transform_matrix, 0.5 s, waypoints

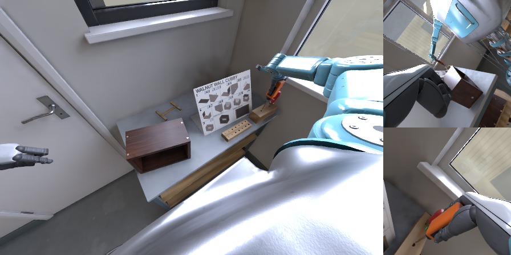R 354 -786 1020, -2 -16 -99, -7 -99 16, 38, tips 11 12 128, 23 65 129, 3 64 135. L 481 245 1088, 9 -36 -93, 32 89 -32, 0, tips 21 -44 81, 17 -48 124, 6 -43 74. Base. Head -34 52. Camera 98 -42 1468, 51 -34 -79, -55 -83 0
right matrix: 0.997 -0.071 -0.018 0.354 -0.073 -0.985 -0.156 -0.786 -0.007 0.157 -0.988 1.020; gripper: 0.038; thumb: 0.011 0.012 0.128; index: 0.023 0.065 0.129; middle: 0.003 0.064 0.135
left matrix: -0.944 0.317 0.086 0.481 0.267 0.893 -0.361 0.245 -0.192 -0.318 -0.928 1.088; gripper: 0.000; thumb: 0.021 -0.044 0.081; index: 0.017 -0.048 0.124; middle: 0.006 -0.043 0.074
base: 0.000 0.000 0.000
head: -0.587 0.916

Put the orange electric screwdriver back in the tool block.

right matrix: 0.998 -0.056 -0.013 0.354 -0.058 -0.986 -0.160 -0.786 -0.003 0.160 -0.987 1.000; gripper: 0.023; thumb: 0.012 0.028 0.128; index: 0.022 0.056 0.127; middle: 0.004 0.051 0.131
left matrix: -0.946 0.315 0.079 0.481 0.267 0.893 -0.363 0.246 -0.184 -0.322 -0.929 1.087; thumb: 0.022 -0.045 0.081; index: 0.017 -0.047 0.125; middle: 0.007 -0.044 0.074
